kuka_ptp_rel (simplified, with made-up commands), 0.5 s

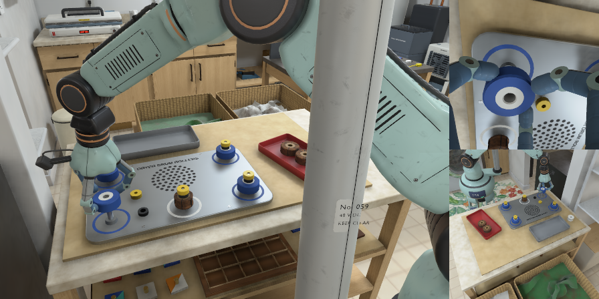R joints -64 41 78 -13 49 75, 263 568 81, 8 13 -99, 99 -7 7, 45, tips 0 -37 137, 15 8 127, -30 20 135. Torso joints 225. Base. Camera -303 317 524, 86 -3 -50, -4 -100 0

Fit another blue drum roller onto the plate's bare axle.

PTP_REL {A1 0.22, A2 0.73, A3 0.52, A4 -0.18, A5 -1.26, A6 0.12}
GRIP(29.5)
